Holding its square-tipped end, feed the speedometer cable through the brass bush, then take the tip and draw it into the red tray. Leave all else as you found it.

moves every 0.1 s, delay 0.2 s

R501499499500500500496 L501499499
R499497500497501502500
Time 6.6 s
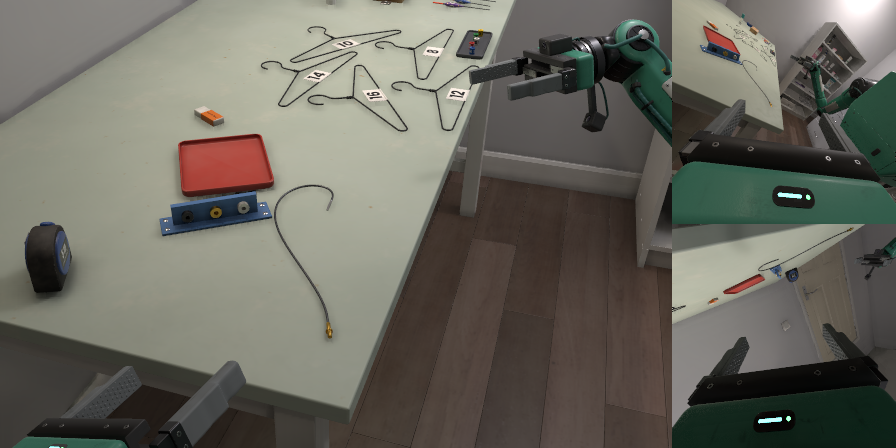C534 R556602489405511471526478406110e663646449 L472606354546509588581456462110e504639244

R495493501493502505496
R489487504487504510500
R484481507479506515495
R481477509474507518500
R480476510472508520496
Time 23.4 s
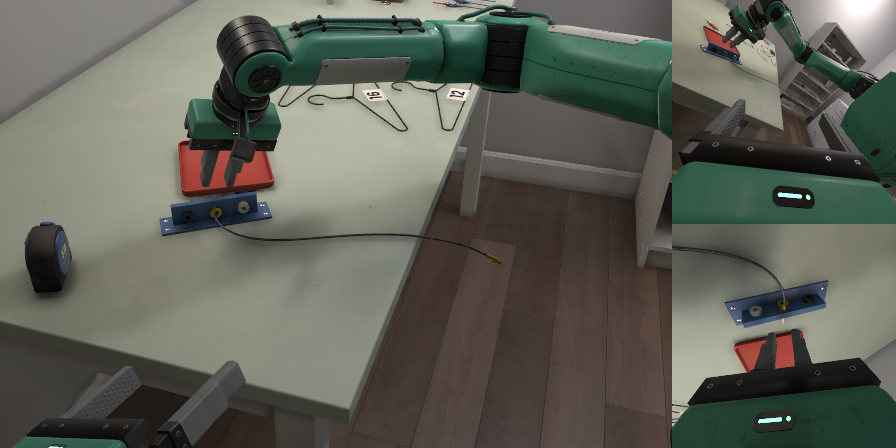C534 R460630465466590527408475468022e562592491 L472606354546509588581456462110e504639244

R499509498
R500506499
R500502500
hold
hold
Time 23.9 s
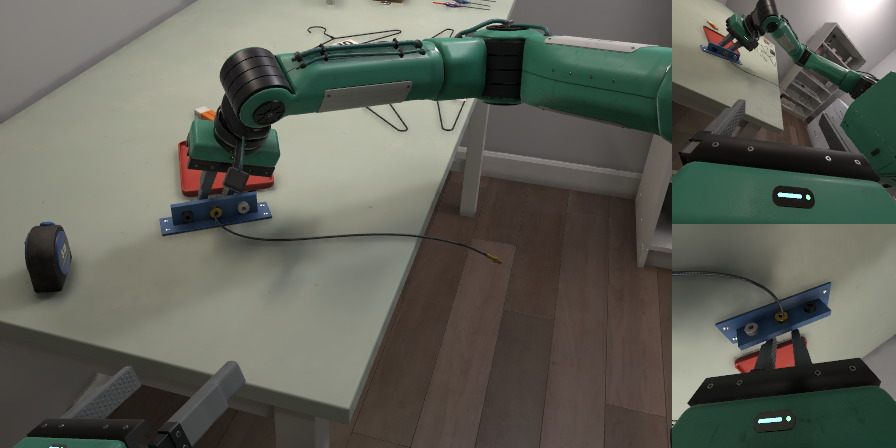C534 R459635465464589530408472472022e562595490 L472606354546509588581456462110e504639244

R500500498497499499489
R499500498494498499478
R499500498495498499500
R500500500
R500499502
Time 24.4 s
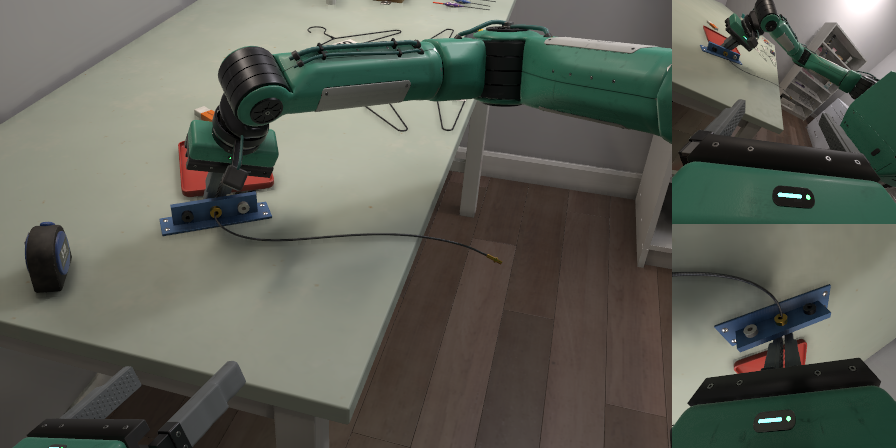C534 R459635464465590524408472472002e562595490 L472606354546509588581456462110e504639244

R500499505
R500497510500501500500
R500496514500504500500
R501494519500511500500
R503494523499519499500
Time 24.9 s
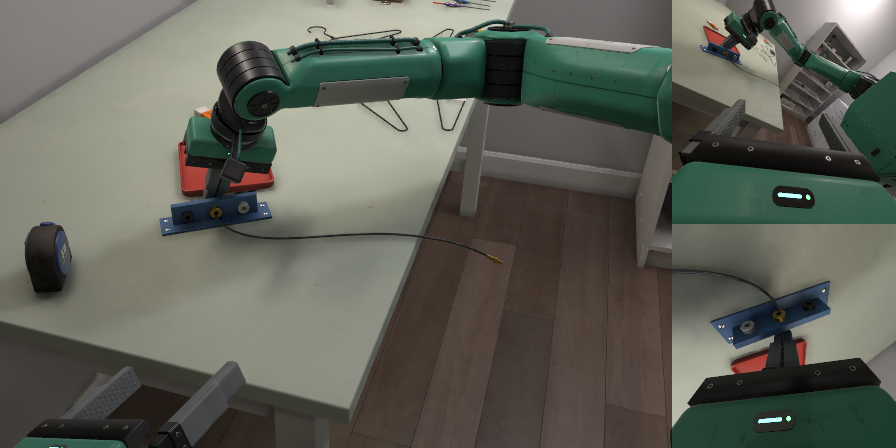C534 R458635467466591524408472473001e563594491 L472606354546509588581456462110e504639244

R505495527498525499500
R506497530497529499500
R505498531497531499500
R504499530496531500500
R504500527495530500500
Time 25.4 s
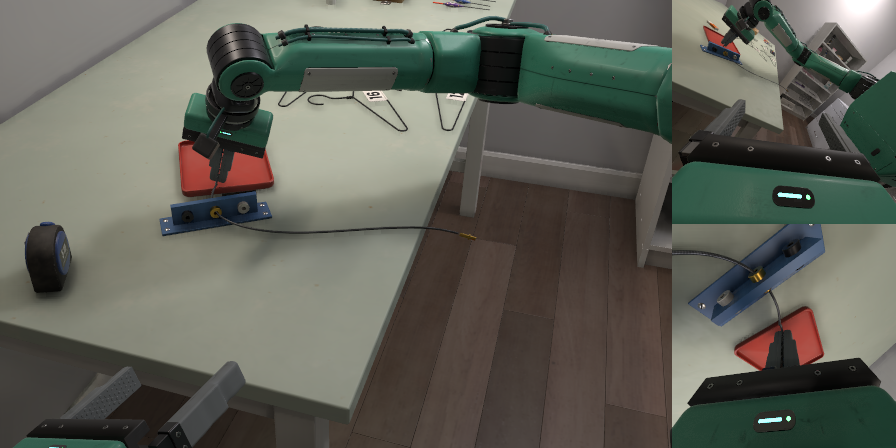C534 R460633481479592532404474514001e560594489 L472606354546509588581456462110e504639244

R504500526495531500500
R502499524495531500500e485496491
R502499524495530501500e487495492
R502499520495530503500e488497493
R503500518496531503500
